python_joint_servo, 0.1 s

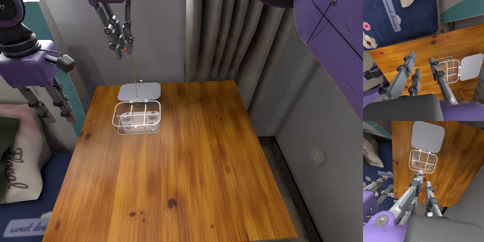R joints 146 27 -88 49 -72 95 -128, 721 117 870, -2 0 -100, 2 -100 0, 12. L joints 137 89 -101 104 101 -77 133, 620 287 753, 0 0 -100, 100 2 0, 32. Torso joints 190. Camera 251 -4 1106, 67 -3 -74, -5 -100 0
right.servo_j([2.544, 0.479, -1.533, 0.858, -1.257, 1.652, -2.238])
right.gripper.move(0.012)
left.servo_j([2.392, 1.560, -1.766, 1.819, 1.767, -1.343, 2.313])
left.gripper.move(0.032)
torso.move(0.190)

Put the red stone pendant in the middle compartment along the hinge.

right.servo_j([2.546, 0.416, -1.535, 0.746, -1.268, 1.657, -2.286])
right.gripper.move(0.009)
left.servo_j([2.392, 1.560, -1.766, 1.819, 1.768, -1.343, 2.313])
